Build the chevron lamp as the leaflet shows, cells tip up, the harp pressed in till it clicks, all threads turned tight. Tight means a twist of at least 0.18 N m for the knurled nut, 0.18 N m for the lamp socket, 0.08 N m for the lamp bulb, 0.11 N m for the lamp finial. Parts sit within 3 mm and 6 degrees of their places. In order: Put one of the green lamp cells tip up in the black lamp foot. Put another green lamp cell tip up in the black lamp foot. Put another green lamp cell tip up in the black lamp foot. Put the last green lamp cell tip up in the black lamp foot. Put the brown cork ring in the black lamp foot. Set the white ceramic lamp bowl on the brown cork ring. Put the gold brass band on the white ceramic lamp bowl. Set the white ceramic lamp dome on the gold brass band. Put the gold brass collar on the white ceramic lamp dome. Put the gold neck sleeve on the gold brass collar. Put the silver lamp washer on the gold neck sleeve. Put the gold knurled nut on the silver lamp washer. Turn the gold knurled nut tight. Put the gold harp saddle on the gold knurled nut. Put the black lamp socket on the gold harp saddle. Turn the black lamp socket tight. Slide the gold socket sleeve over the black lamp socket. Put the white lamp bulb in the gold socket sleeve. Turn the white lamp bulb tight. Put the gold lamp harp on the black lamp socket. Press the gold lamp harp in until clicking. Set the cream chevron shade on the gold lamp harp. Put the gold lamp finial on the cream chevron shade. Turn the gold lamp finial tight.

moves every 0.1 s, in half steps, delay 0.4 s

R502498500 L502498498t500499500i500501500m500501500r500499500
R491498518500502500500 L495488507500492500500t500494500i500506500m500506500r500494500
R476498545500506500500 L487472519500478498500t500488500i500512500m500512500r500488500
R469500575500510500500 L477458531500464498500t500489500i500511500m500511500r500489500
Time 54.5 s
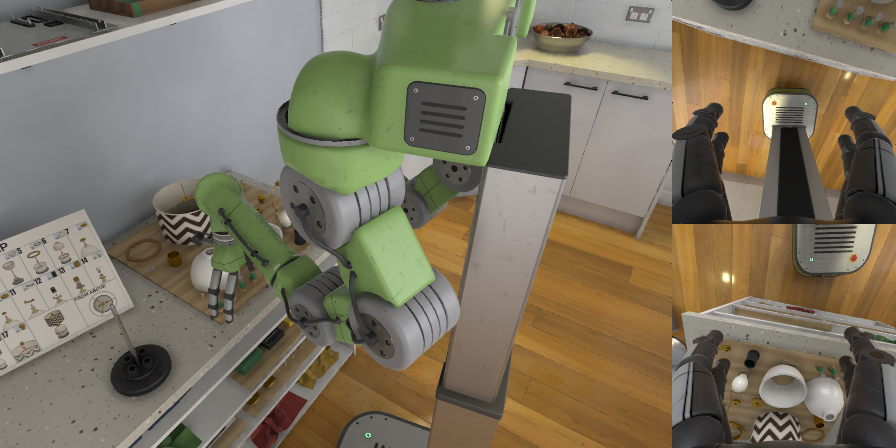C537 R486689506500600500461500408126t518426647i518574647m482574647r482426647e540641454 L443680428500600500539500592126t518574647i518426647m482426647r482574647e494632372

R473500596500516500500 L472452538499454496500t500491500i500511500m500511500r500489500
R492498601502520500500 L469446542499438494500t500494500i500511500m500511500r500489500
R516498591502522502500 L466440547501422494500t500495500i500511500m500511500r500489500
R537498569502522502500 L463438545501412494500t500495500i500511500m500511500r500489500
R547496546502520502500 L467440543503408493500t500493500i500511500m500511500r500489500e453468545
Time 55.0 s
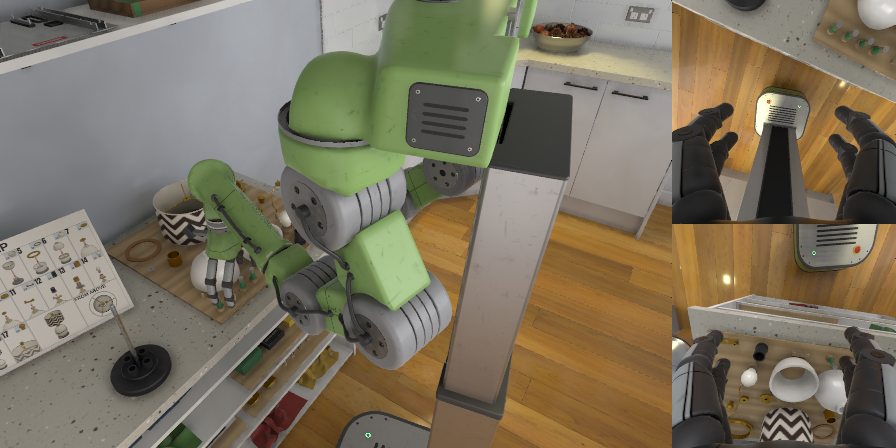C537 R480689520500600499455499411126t518426647i518574647m482574647r482426647e530641464 L439672433502600500516500599105t518560647i518440647m482440647r482560647e488628378

R561496536502522500500 L469444540505408495500t500492500i500511500m500511500r500489500e460466536
R580498540502528500500 L468450538505408495500t500492500i500512500m500512500r500489500e465468531
R595500544502532500500 L467452541505406495500t500492500i500512500m500512500r500488500e468470528
R603498542502534500500 L467452543508406497500t500491500i500512500m500512500r500488500e472470527
R606498536502534498500 L467452543508410499500t500491500i500512500m500512500r500488500e476470525
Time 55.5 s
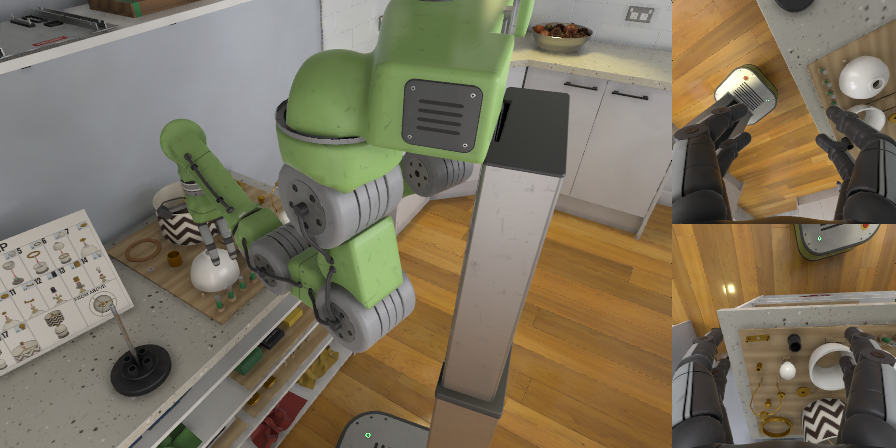C537 R489689538500600499438499421126t518426647i518574647m482574647r482426647e528640473 L429657446507600505442500581077t518550647i518457647m482457647r482543647e476620390

R609498529500534498500 L467454543508416499500t500489500i500512500m500512500r500488500e478474526
R607498521500534498500 L471460540506430501500t500488500i500506500m500506500r500494500e479480528
R604498514502532500500 L475466533506446501500t500487500i500504500m500504500r500495500e482486526
R589498508502526498500 L480472526504458501500t500497499i500503499m500503499r500497499
R568498504502520498500 L480472524504464501500t500491497i500516495m500516495r500484495
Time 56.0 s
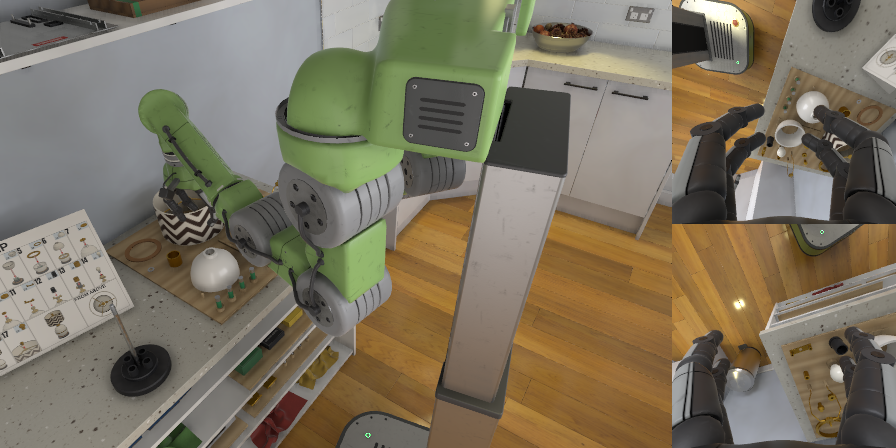C537 R515689548499600499418499443126t518426647i518574647m482574647r482426647e533640475 L420645458502599514401501513045t518536647i518475647m482475647r482526647e468611397

R541496501500512498500 L485480517502476502500t500496500i500501500m500501500r500499500
Lt500493499i500507498m500507498r500493498
L500498498t500486495i500515493m500515493r500484493
Lt500500501i500495501m500495501r500505501
hold
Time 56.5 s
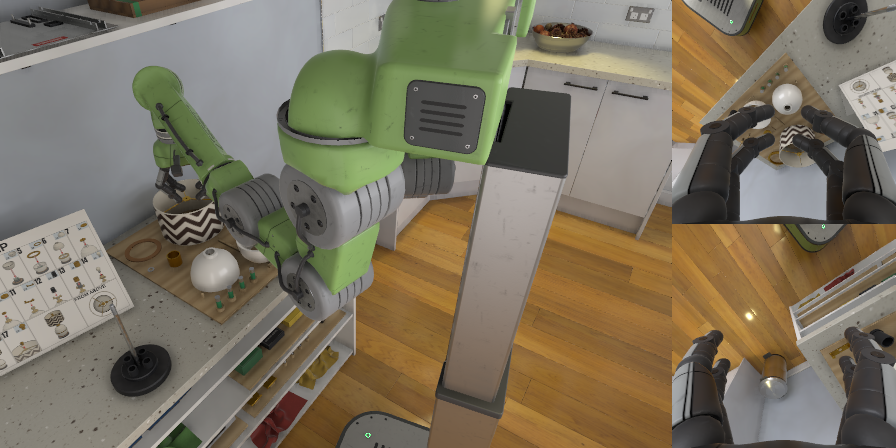C537 R535689551499600500408499462126t518426647i518574647m482574647r482426647e537640475 L414638466496599516403500475020t518522645i518486645m482486645r482514645e464608404

hold
hold
R501498496 L503498495
hold
hold
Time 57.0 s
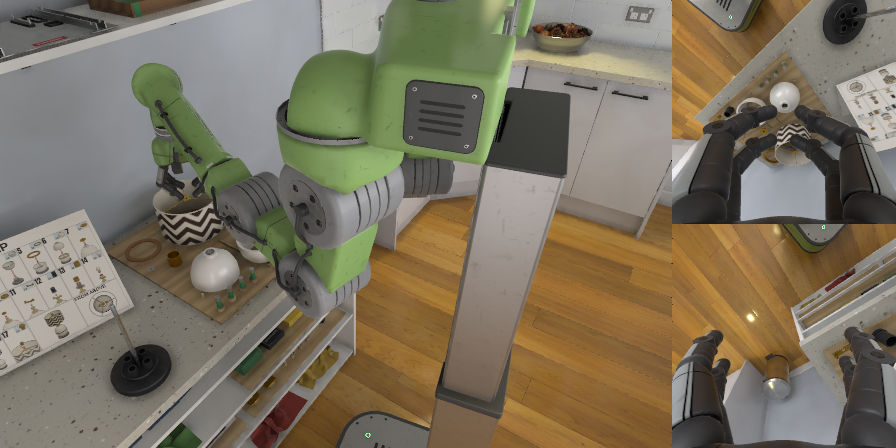C537 R536689551500600499407500462126t518426647i518574647m482574647r482426647e537640475 L414638466496599517403500475023t518520647i518481646m482481646r482519646e464608404

L501498496
R502500498 L501500496
R502506498e500514500 L501506496e500510500
R502514498e500520500 L502516498e498516500
R502522498e500528500 L502524498e498526500
R502530498e500532500 L502530498e498532500
R502540498e500542500 L501540496e500542500
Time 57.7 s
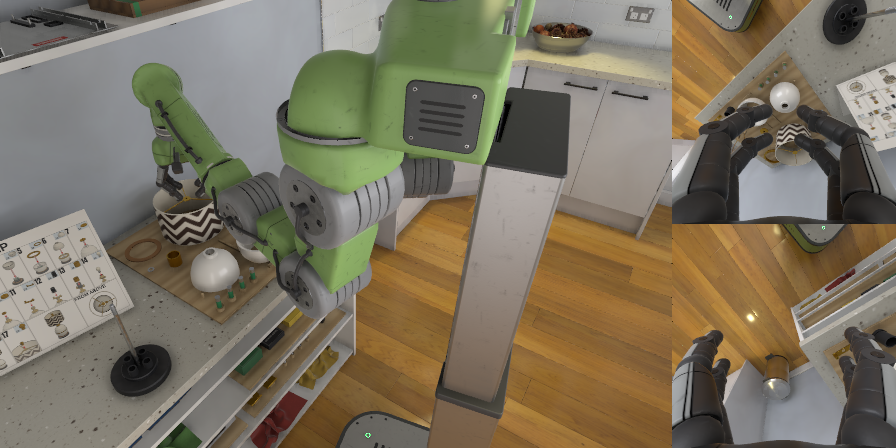C537 R536689551500600499407500462126t518426647i518574647m482574647r482426647e537641475 L414638466496599517403500475025t518521647i518480646m482480646r482520646e464609404

R502544498e500548500 L502544498e500546500
R502550498e500552500 L502552498e500552500
R502556498e500552498 L502558498e500558500
R502554498e500550498 L501554496e500556500
R500548498e500548500 L501546496e500548500
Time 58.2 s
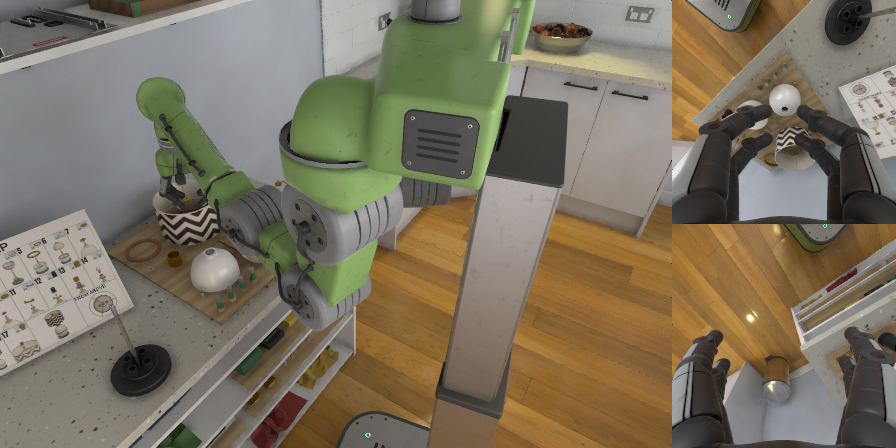C537 R536698551500600499407500462126t518426647i518574647m482574647r482426647e537650475 L414646466496599517403500475025t518521647i518480646m482480646r482520646e464618404

R500542498e500546500 L501542496e500544500
R502542498e500544500 L502542498e500544500
R502542498e500544500 L502544498e500544500
R502540498e500544500 L502542498e500542500
R500542498e500544500 L502542498e500544500
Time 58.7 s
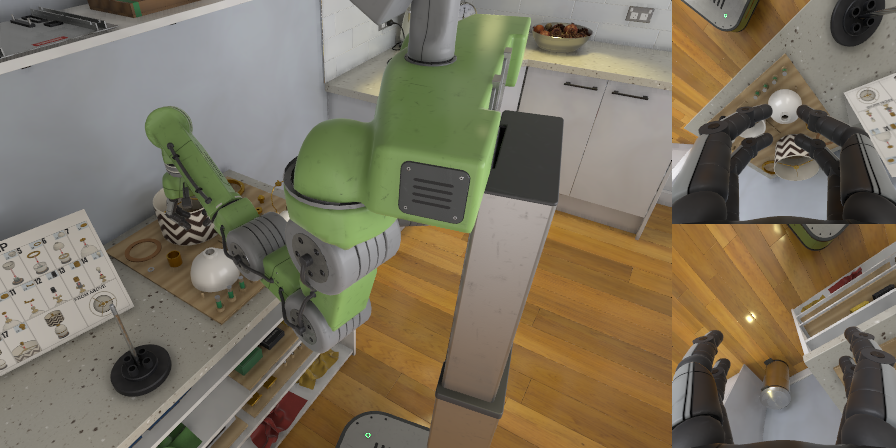C537 R536712551500600499407500462126t518426647i518574647m482574647r482426647e537663475 L414660466496599517403500475025t518521647i518480646m482480646r482520646e464632403

R500540498e500542500 L502540498e498544500
R500542498e500544500 L501542496e498546500
R502544498e500546500 L501544496e500546500
R502542498e500546500 L500544498e500544500
R502542498e500544500 L500544498e500544500
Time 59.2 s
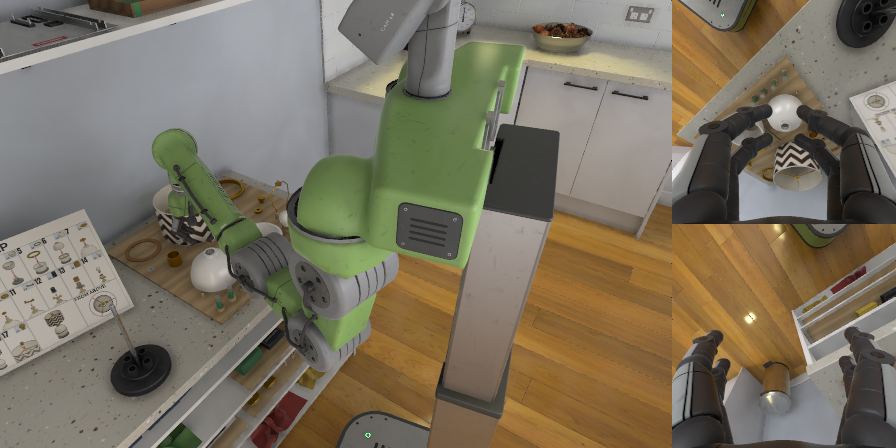C537 R536723551500600499407500462126t518426647i518574647m482574647r482426647e537675475 L414672466496599517403500475025t518521647i518480646m482480646r482520646e464643404

R502540498e500542500 L502540498e500544500
R502542498e500544500 L501542496e500544500
R500542498e500544500 L502542498e500544500
R500540498e500544500 L502542498e500542500
R502538498e500542500 L502538498e500542500
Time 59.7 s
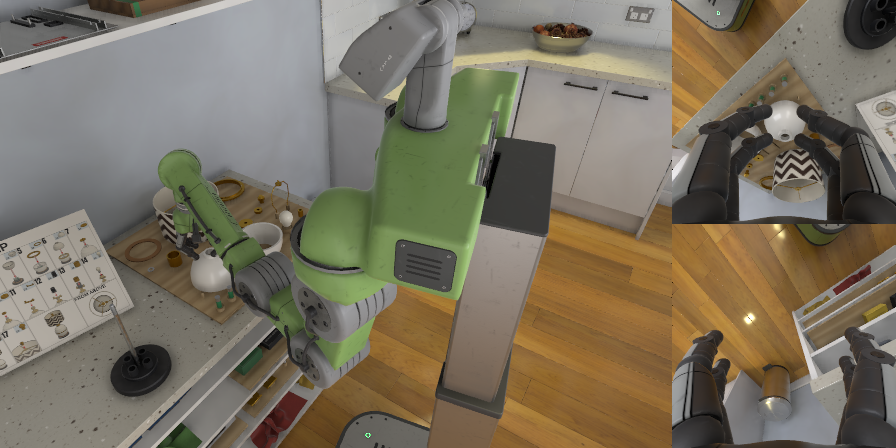C537 R536735551500600499407500462126t518426647i518574647m482574647r482426647e537687475 L414684466496599517403500475025t518521647i518480646m482480646r482520646e464655403

R502538498e500542500 L502538498e500542500
R502542498e500542500 L502542498e500544500
R500540498e500542500 L502540498e500542500
R500540498e500542500 L502540498e500542500
R500540498e500542500 L500540498e500542500
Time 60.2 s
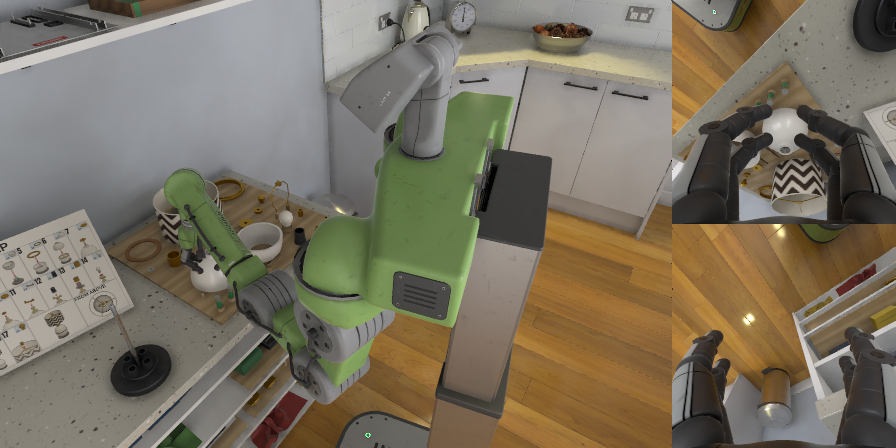C537 R536746551500600499407500462126t518426647i518574647m482574647r482426647e537698475 L414695466496599517403500475025t518521647i518480646m482480646r482520646e464666403

R502540498e500542500 L500540498e500542500
R502538498e500540500 L501540496e500542500
R502536498e500538500 L501536496e500540500
R500530498e500536500 L502530498e498534500
R500522500e500532502 L500522498e498528502
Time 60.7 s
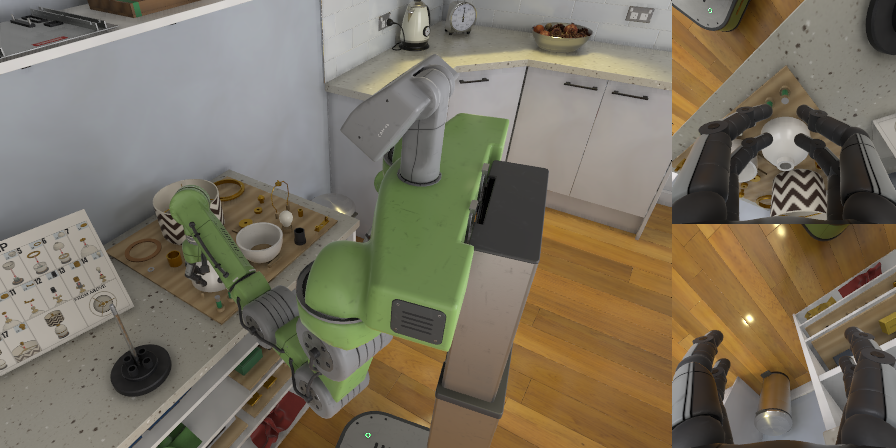C537 R536757551500600499407500462126t518426647i518574647m482574647r482426647e537709475 L414706466496599517403500475025t518521647i518480646m482480646r482520646e464677404

R500514500e500522502 L502514498e498518500
L502506498e500508500
R502500498 Le498504500
hold
hold
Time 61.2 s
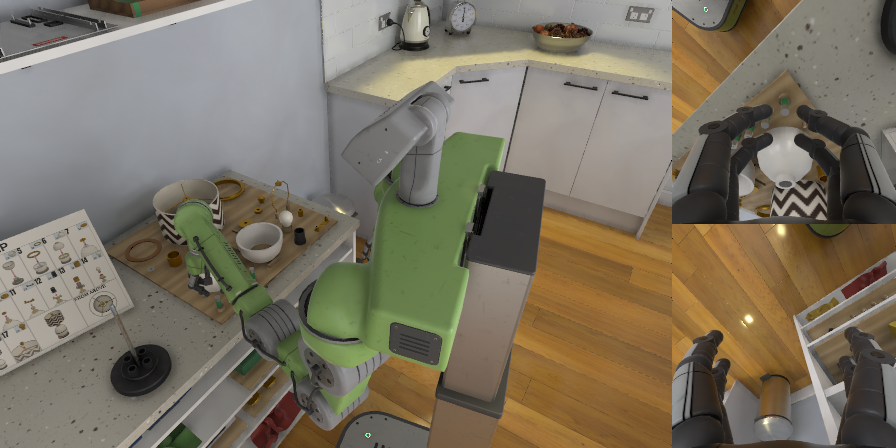C537 R536765551500600499407500462126t518426647i518574647m482574647r482426647e537717475 L414714466496599517403500475025t518521647i518480646m482480646r482520646e464685404

hold
L498520498
L498538498
L499546496502498500500
L499544496
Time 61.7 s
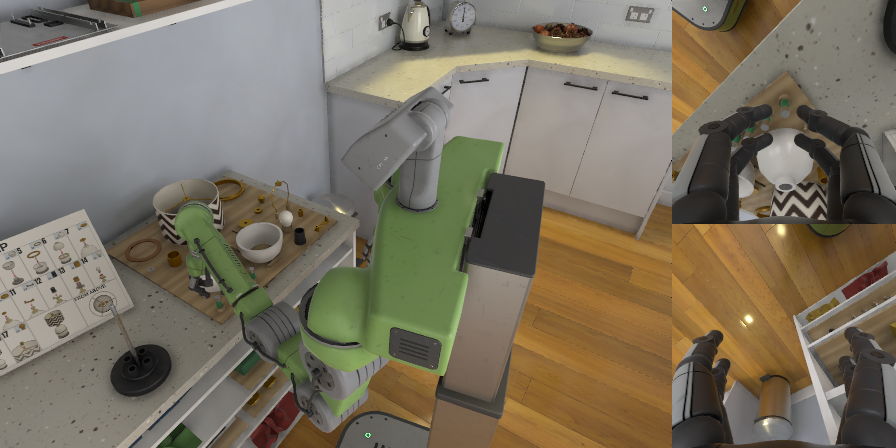C537 R536766551500600499407500462126t518426647i518574647m482574647r482426647e537718475 L414714466496599517403500475025t518521647i518480646m482480646r482520646e464686404

L502544498
L502542498
L502540498
L500534498
L500520498
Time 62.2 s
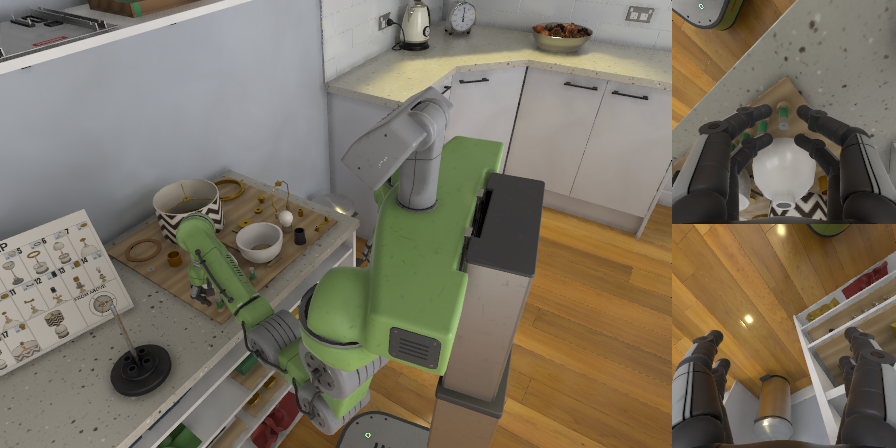C537 R536766551500600499407500462126t518426647i518574647m482574647r482426647e537718475 L414724466496598517403500474025t518521647i518480646m482480646r482520646e465693403

hold
hold
Lt500497499i500502500m500502500r500498500
Lt500494499i500504500m500504500r500496500
Lt500495500
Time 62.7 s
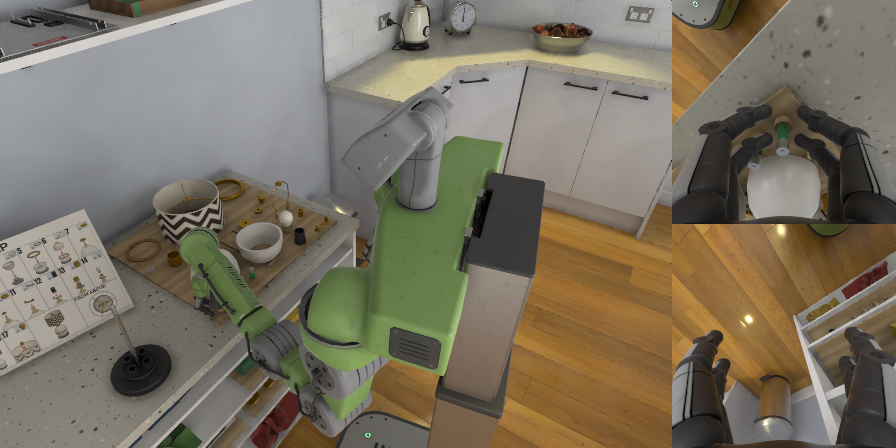C537 R536766551500600499407500462126t518426647i518574647m482574647r482426647e537718475 L414733466496598517403500474025t518521647i518480646m482480646r482520646e465698402

Lt500496500i500504500m500504500r500496500
Lt500496500i500504500m500504500r500496500
Lt500496500i500504500m500504500r500496500
Lt500496500i500504500m500504500r500496500
Lt500496500i500504500m500504500r500496500
Lt500496500i500504500m500499500r500501500
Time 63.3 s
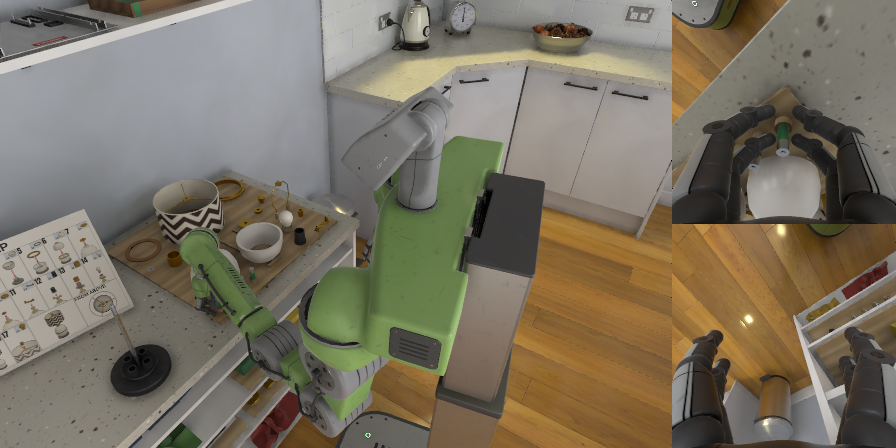C537 R536766551500600499407500462126t518426647i518574647m482574647r482426647e537718475 L414733466496598517403500474014t518515646i518484646m482484646r482516646e466698402

Lt500496501i500504501r500501500
Lt500496500i500504500
Lt500497500i500505500
Lt500498499i500504499m500504499r500496499
Lt500496498i500506497m500507498r500493498
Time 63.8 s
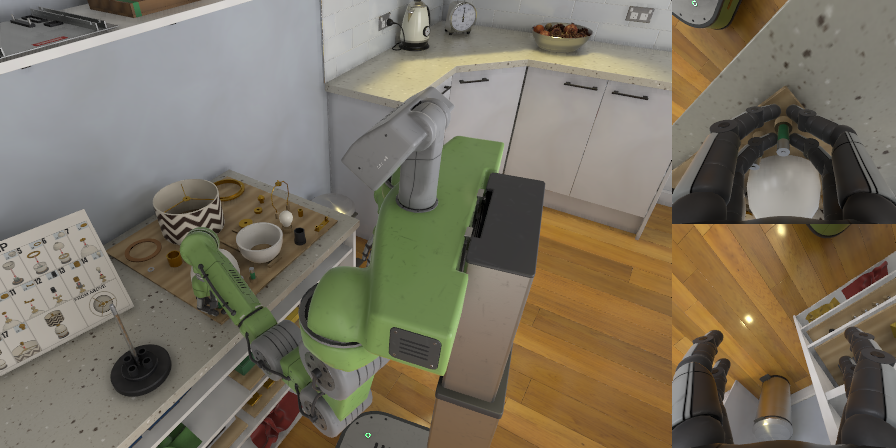C537 R536766551500600499407500462126t518426647i518574647m482574647r482426647e537718475 L414733466496598517403500474002t518508646i518490646m482486647r482514647e466698402

hold
hold
hold
L499476496500498500500i500505498
L494456491500492500500
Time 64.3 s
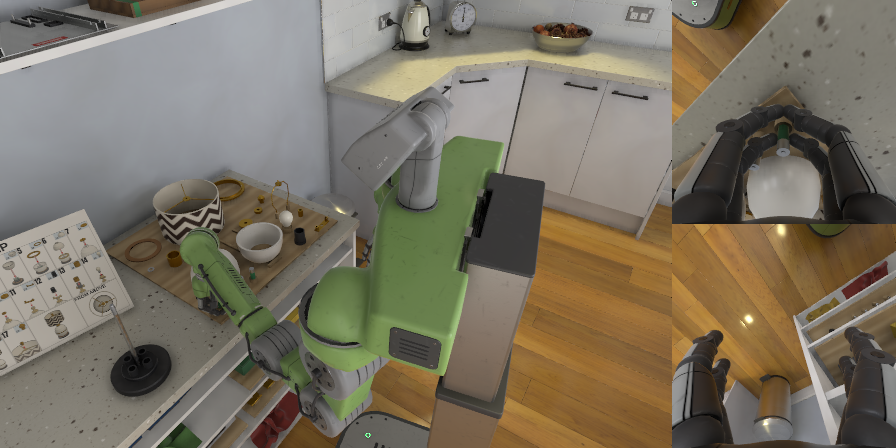C537 R536766551500600499407500462126t518426647i518574647m482574647r482426647e537718475 L414733466496598517403500474000t518505646i518493646m482487646r482513647e466698402

L480456479502470498500
L468470467501446496500i500504498
L458476461501428496500t500497498e484492491
L459480463503420495500e484496493
L463482464505414495500t500498499e487500494
L465484466506414497500
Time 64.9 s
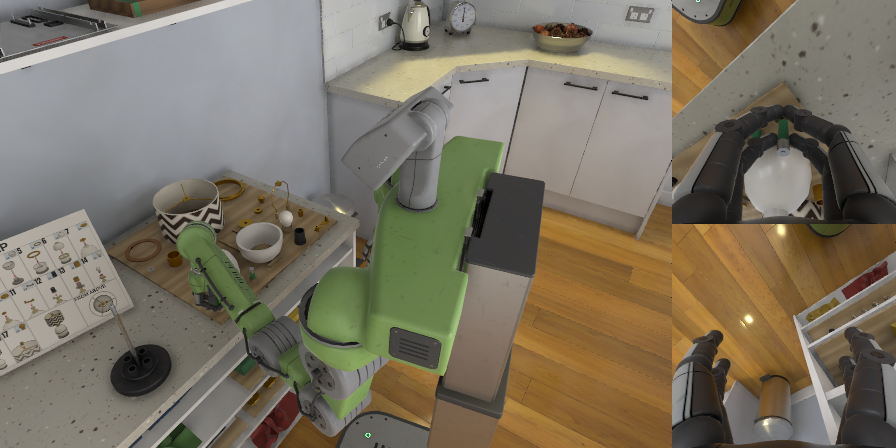C537 R536766551500600499407500462126t518426647i518574647m482574647r482426647e537718475 L411726463494598517408501460000t518505646i518493646m482487646r482513647e463694401

L466484468506414499500
L468488469506414499500
L470490469506414499500
L468490471506414501500e486498501
L470492471506412501500e490492502
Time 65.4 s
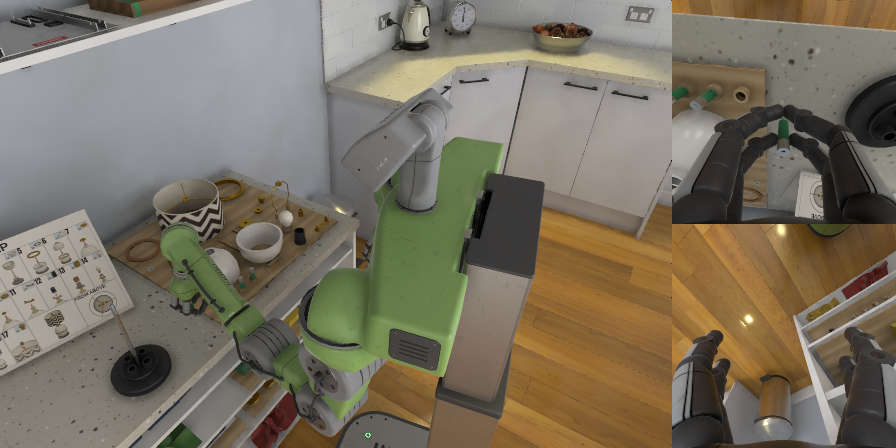C537 R536766551500600499407500462126t518426647i518574647m482574647r482426647e537718476 L400721454486598514460507409000t518506646i518493646m482487646r482513647e460695400

L468492469507412503500
L468492469507414505500e484494503
L466494468505414505500e483490505
L463494466505414505500e479488510
L461496466503416506500e475484507
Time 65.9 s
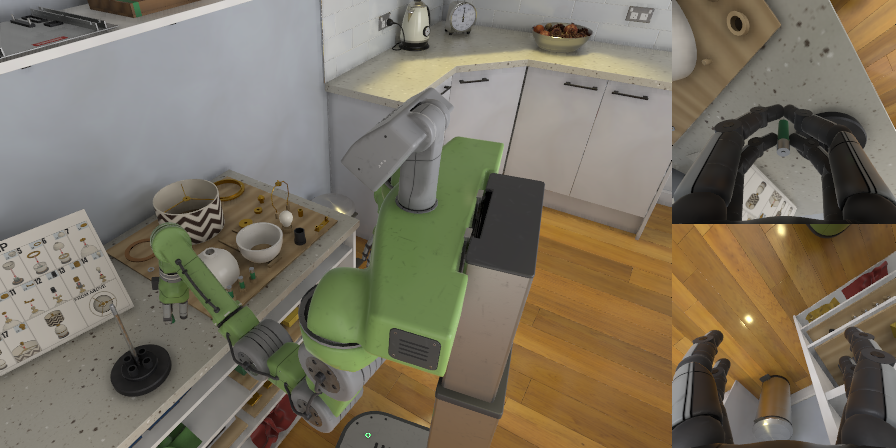C537 R536766551500600499407500462126t518426647i518574647m482574647r482426647e537718476 L392719446479598505537513408000t518506646i518493646m482487646r482513647e457694400

L461496464503422506500e472482505
L463498466503432506500e474484503
L473508472501454506500
L482514481501472504500
L492512489
